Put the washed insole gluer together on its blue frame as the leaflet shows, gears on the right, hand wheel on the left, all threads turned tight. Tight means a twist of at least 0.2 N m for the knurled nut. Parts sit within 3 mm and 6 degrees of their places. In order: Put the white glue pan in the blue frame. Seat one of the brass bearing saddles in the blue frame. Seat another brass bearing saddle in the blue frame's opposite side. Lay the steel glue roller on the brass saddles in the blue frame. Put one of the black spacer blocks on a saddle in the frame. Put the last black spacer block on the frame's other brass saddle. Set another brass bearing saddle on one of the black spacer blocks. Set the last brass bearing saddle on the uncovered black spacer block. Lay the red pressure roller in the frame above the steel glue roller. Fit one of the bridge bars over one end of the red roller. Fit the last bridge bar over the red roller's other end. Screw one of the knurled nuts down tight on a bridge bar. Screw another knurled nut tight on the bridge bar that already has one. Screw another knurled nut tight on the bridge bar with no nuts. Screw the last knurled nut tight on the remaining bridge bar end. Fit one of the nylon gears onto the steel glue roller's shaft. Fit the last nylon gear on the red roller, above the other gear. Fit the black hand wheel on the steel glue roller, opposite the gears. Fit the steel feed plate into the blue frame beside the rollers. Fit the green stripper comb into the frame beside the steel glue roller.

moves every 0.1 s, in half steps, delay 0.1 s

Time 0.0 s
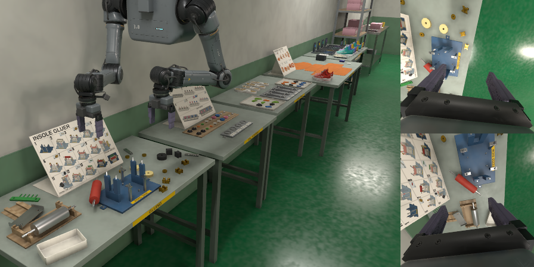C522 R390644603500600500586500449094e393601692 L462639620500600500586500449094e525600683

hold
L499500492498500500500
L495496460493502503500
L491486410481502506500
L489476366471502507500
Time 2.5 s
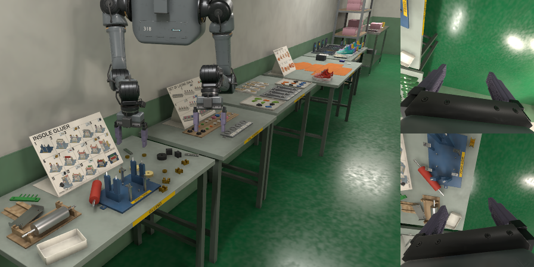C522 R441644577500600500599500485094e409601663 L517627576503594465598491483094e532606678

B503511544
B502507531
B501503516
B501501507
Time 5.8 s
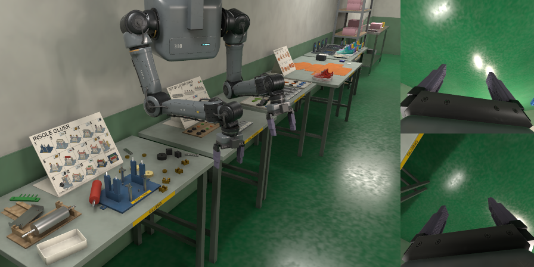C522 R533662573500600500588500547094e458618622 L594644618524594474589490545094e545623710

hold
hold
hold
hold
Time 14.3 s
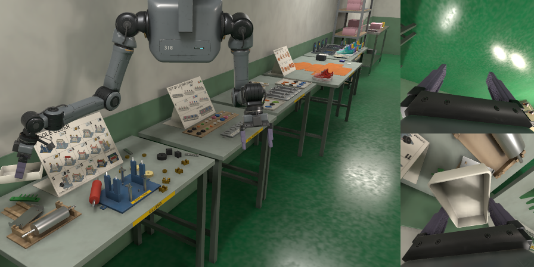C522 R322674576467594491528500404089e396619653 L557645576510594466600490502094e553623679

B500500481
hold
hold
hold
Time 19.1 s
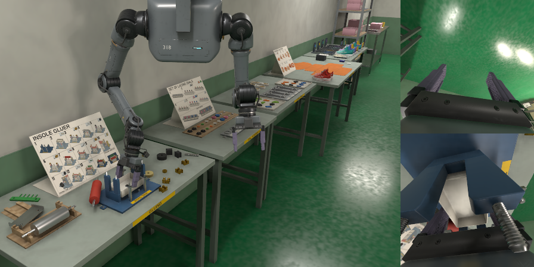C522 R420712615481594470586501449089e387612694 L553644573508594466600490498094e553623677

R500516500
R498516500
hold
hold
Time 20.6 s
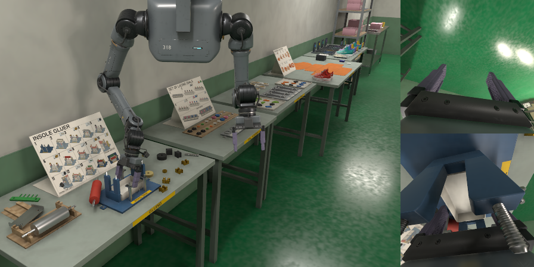C522 R420707615482594470586500449094e384611695 L553644573508594466600491498094e553623677

R506420501502500500460
R515424503504500499460e470486489
R540436507507500497500e481500477
R565450512513502492460e502514465
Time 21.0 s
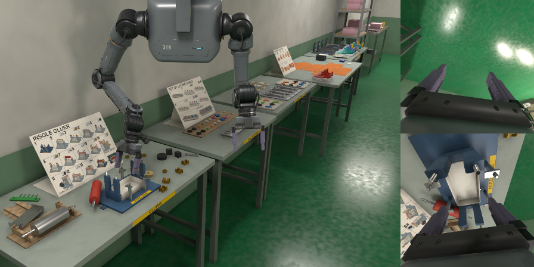C522 R422690616483594472586500449083e379608694 L553645573508594466600491498094e553623677

R589464518518502488466e519524458
R599472520522502488500
R602484522522502488500
R599496520520502488500
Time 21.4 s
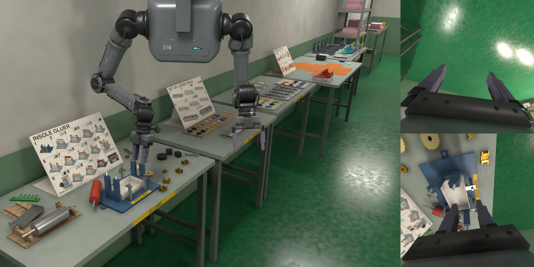C522 R442682620491599485585500448042e385614685 L553644573508594466600490498094e553623677

R583514519518502488500
R564530515515502491500
R545550512509502494500
R529566505505500495500
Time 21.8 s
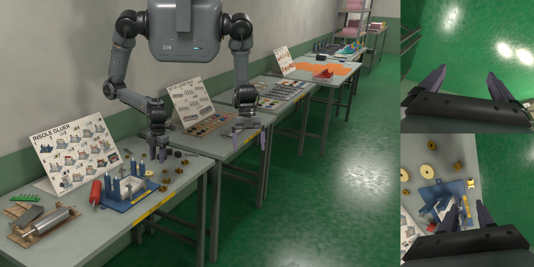C522 R457685623498600497585500447042e398619686 L553644573508594466600490498094e553623677

R517584505504500497500
R509592502
R502574502500500500500
R498548502
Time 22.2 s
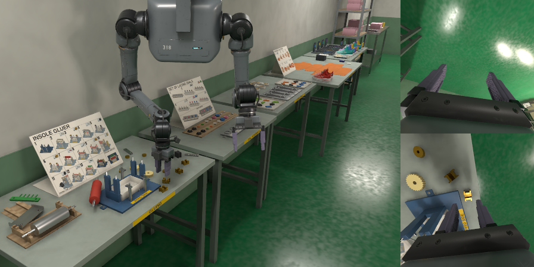C522 R462705624500600500584501446042e418620694 L553644573508594466600490498094e553623677

R496524501
R500508498
R500502498
hold
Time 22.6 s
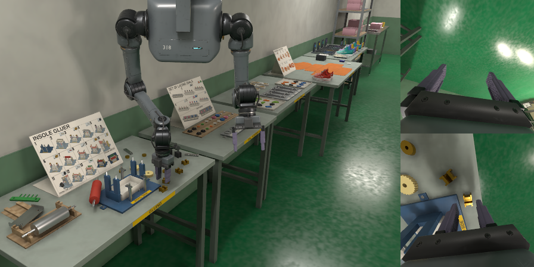C522 R462710624500600500585500447042e420620694 L553644573508594466600490498094e553623677

hold
R500516498500504500500
R499532496500508498500
R501536496
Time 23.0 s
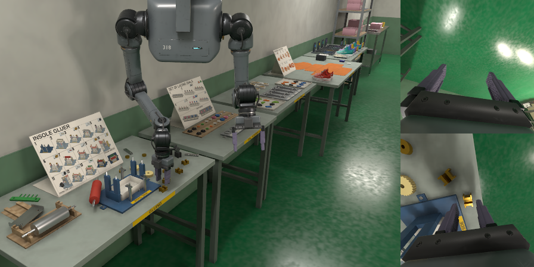C522 R462714623500600500583500444042e423620694 L553644573508594466600490498094e553623677

R500534500
R500530498
R500522500
R500512500
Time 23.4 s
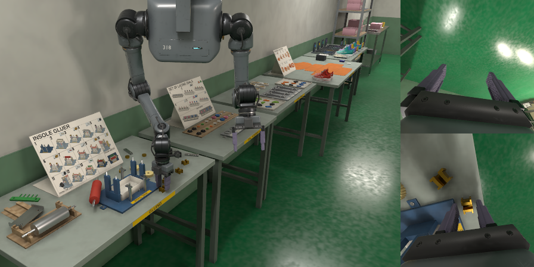C522 R462720623500600500583500444042e426621692 L553644573508594466600490498094e553623677

R500504500
hold
R500502500500500500468
hold
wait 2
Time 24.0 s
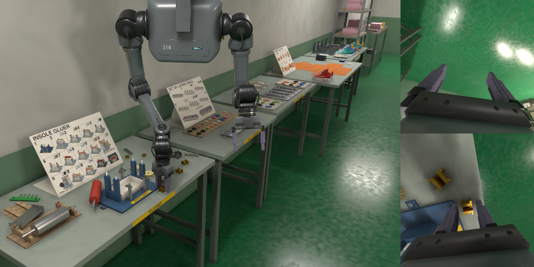C522 R462721623500600500583500444042e426621692 L553645573508594466600490498094e553623677

hold
hold
hold
hold
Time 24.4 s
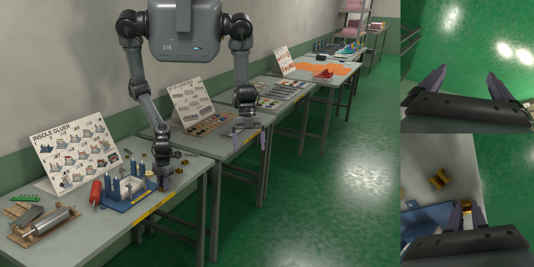C522 R462721623500600500583500444023e426621692 L553644573508594466600490498094e553623677

R500480500
R498454498
R496426499
R496406501500496502500
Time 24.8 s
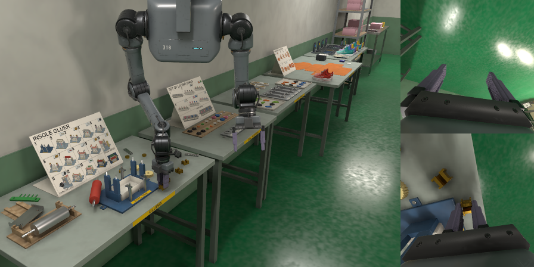C522 R462714623500600500583500444023e422620694 L553644573508594466600491498094e553623677

R493400503500486500500
R483406505500476500500
R472418511500458500500
R462432513500440502500
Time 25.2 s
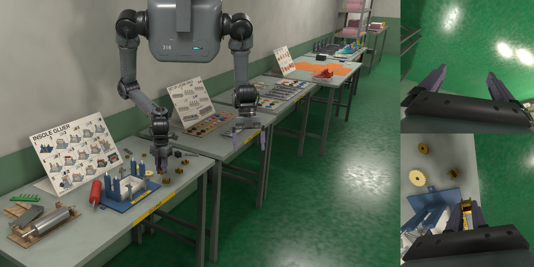C522 R459692624500600499590499456023e405619693 L553644573508594466600491498094e553623677

R450448517502426502500
R443462519502416500500
R441474521500410500500
R441482521498408500500
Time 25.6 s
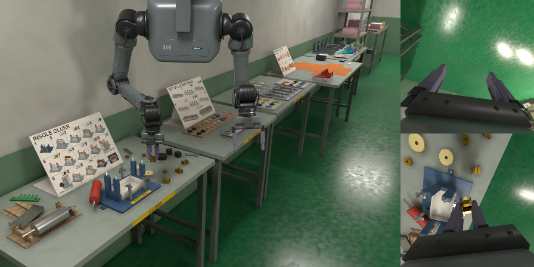C522 R449682627500600500600500505023e398614700 L553644573508594466600491498094e553623677

R441488519500408500500
R443496519500412502500
R452512515498426502500
R461524511500444500500
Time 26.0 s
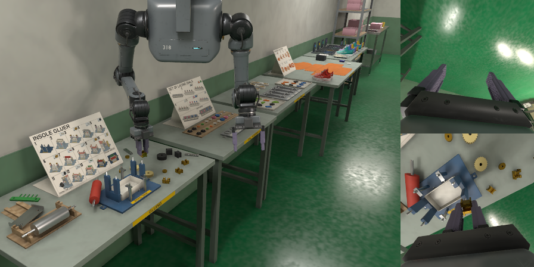C522 R435680633500600500568500573023e405607717 L553644573508594466600491498094e553623677

R479534508500468500500
R494536503500488500500
R494522499
R500508500500500500500
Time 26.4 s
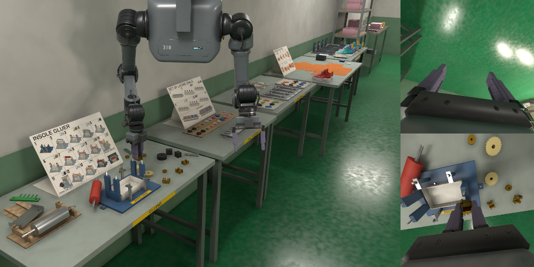C522 R431687634500600500551500586023e408607718 L552644573508594466600491498094e553623677

hold
hold
hold
hold
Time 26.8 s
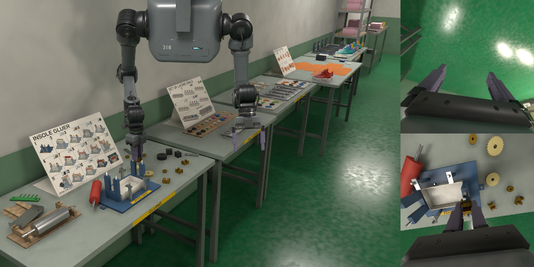C522 R431688634500600500551500586023e407607717 L553644573508594466600490498094e553623677

hold
R498504500
R498508500
R498510500
R500510500
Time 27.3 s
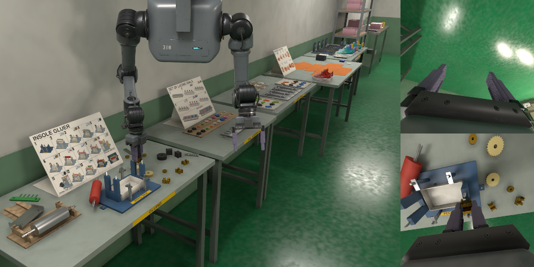C522 R431689634500600500551500586023e407607717 L553644573508594466600490498094e553623677

R500510500
hold
R500500500
hold
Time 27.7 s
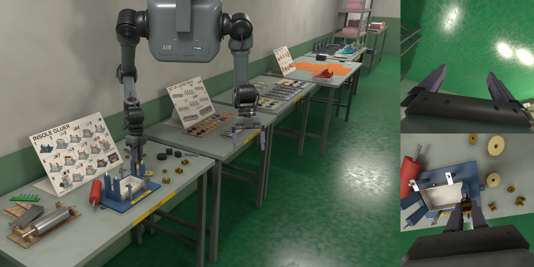C522 R431689634500600500551500586023e406607717 L553645573508594466600491498094e553623677

hold
hold
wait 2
R500500498
R500498498
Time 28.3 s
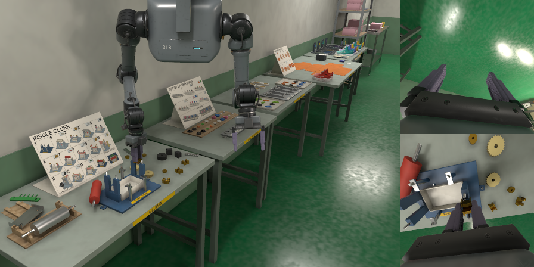C522 R431689634500600500551500586023e407607717 L553644573508594466600490498094e553623677

R500496498
hold
R500500500
R500506500
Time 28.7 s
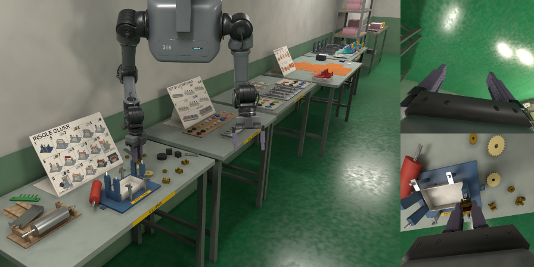C522 R431689634500600500551500586023e407607717 L553644573508594466600490498094e553623677

R500510500
R500508500
hold
hold
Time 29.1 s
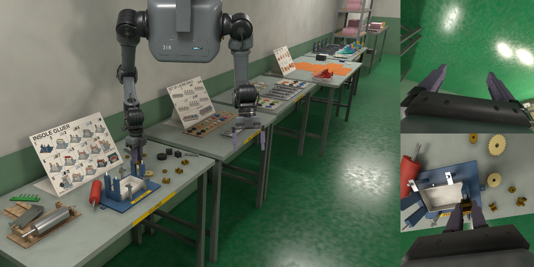C522 R431691634500600500551500586023e407608717 L553644573508594466600490498094e553623677

hold
R500518500
R500536500
R500544498
R500548500
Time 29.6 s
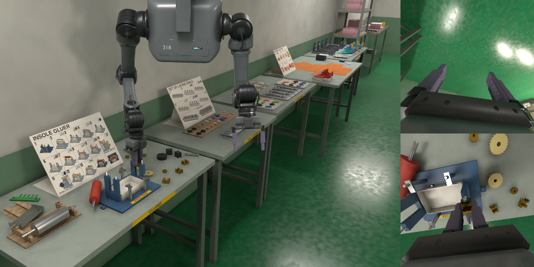C522 R431696634500600500551500586023e406609714 L553644573508594466600490498094e553623677

R500548500
R500544500
R500532500
R500518500
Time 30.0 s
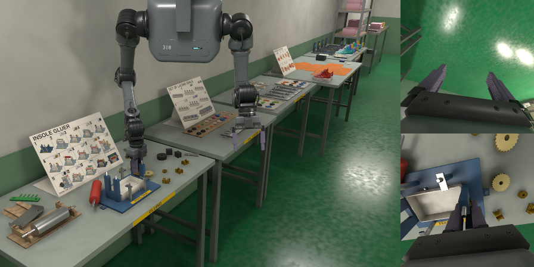C522 R431706634500600500551500586023e405611711 L553644573508594466600490498094e553623677

R500508500
hold
hold
R500500500
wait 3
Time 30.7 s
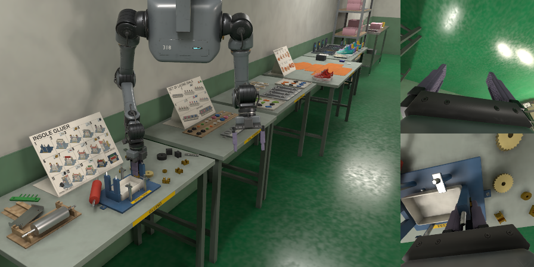C522 R430708634500600500551500586023e405611710 L553644573508594466600490498094e553623677

R500500500500500500510
R500500500500500500509
hold
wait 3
R500490500
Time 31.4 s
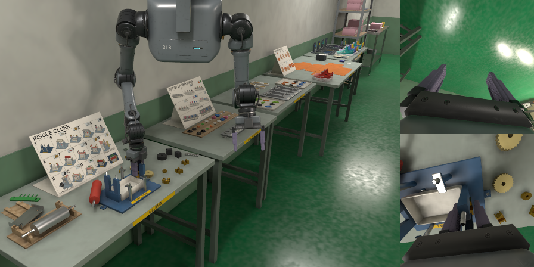C522 R430708634500600500551500586032e405611710 L553644573508594466600490498094e553623677

R500468500
R500446500
R500430502
R502420500500498500510
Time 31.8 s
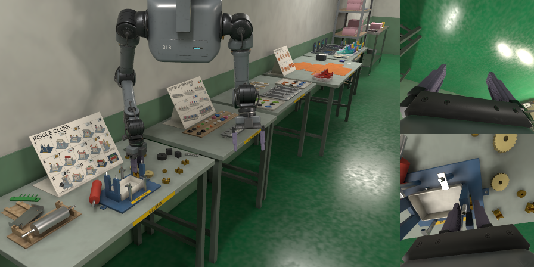C522 R430699634500600500551500586032e405609715 L553644573508594466600491498094e553623677

R500416500
R507424503500498500500
R523446506500492500500
R547472510500484500500
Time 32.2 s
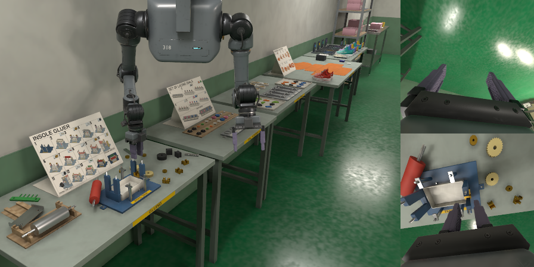C522 R432682634500600499550500587037e405606719 L553644573508594466600491498094e553623677

R570502517500474500500
R588524524502470500500
R590540526502468500500
R584552525500470500500
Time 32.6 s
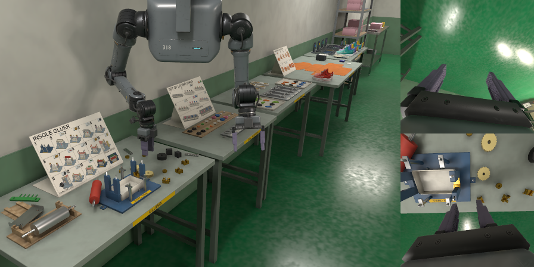C522 R448683638500600500531500595042e388610702 L552645573508594466600490498094e553623677

R571560521500474500500
R554568514502480498500
R538578509502488498500
R521578506500494498500
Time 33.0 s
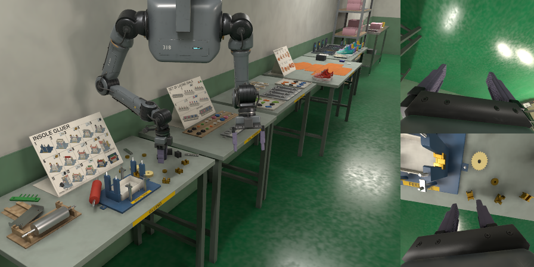C522 R462697642499600500514500599042e389616686 L553644573508594466600490498094e553623677

R509562502
R502540502
R500520500
hold
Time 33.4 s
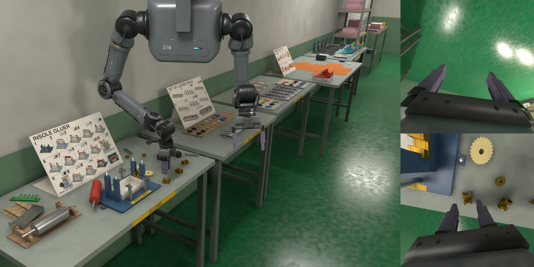C522 R463709643500600500513500599042e391617683 L553644573508594466600490498094e553623677

hold
hold
R500516502500498500500
R500534502
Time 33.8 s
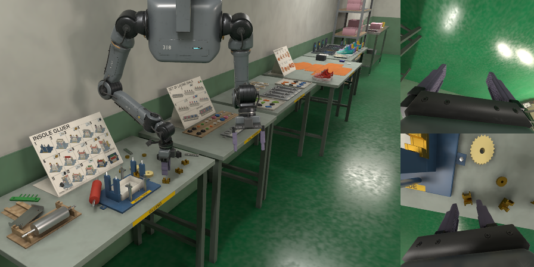C522 R463711643500600500512500599042e392617683 L553644573508594466600491498094e553623677

R500540502
R500538502
R498532500
R500522498
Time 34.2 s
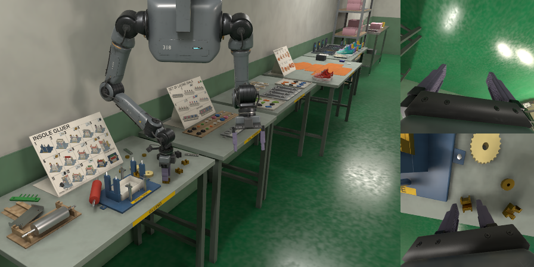C522 R463719643500600500512500599042e394619680 L553644573508594466600490498094e553623677

R500512500e509502506
R500504502502500500500e506500509
hold
R499498496500500500468
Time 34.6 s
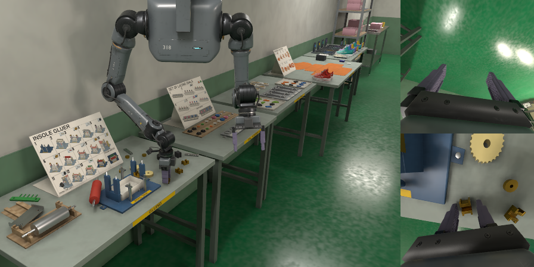C522 R464721643500600500512499599042e396619681 L553644573508594466600490498094e553623677

hold
R498500500
hold
hold
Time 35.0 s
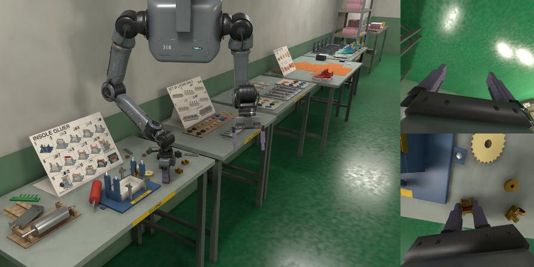C522 R463721643500600500512500599023e396619681 L553644573508594466600490498094e553623677

hold
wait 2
R500478500
R500452500
R500426500
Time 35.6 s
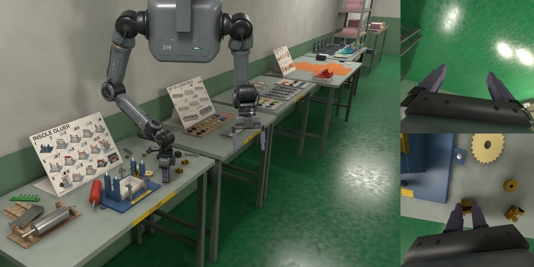C522 R463717643500600500512500599023e394618683 L553644573508594466600490498094e553623677

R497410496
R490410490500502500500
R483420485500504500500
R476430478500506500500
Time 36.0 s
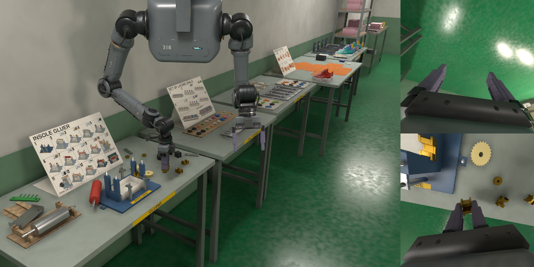C522 R462700642500600500512500599023e389615687 L553644573508594466600491498094e553623677

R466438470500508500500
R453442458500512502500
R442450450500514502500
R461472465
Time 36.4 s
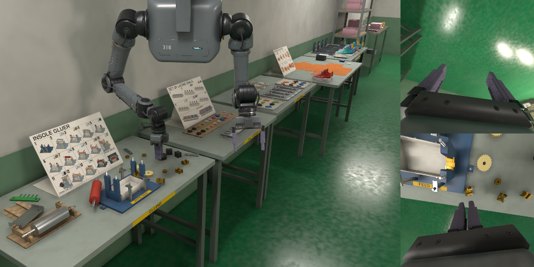C522 R454686635500600500519500598010e393613699 L553644573508594466600491498094e553623677

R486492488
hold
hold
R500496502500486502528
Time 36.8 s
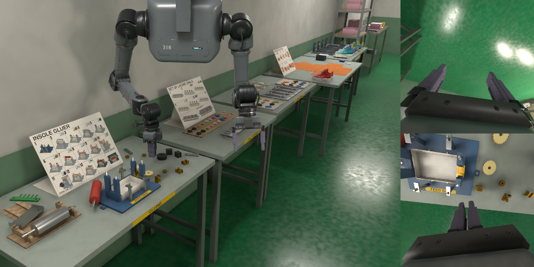C522 R449682631500600500522500598010e398613704 L553644573508594466600491498094e553623677

R501494506503470504500
R503504507507448507500
R504516509510426510500
R506522511512416510500
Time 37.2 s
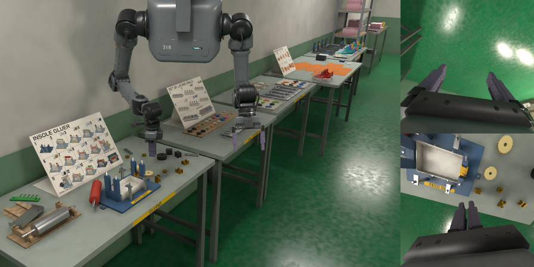C522 R449682632497600503499497600015e399614702 L553645573508594466600491498094e553623677

R503526514514416510500
R505528513518418507500
R504528511520418507500
R507526513521416506500
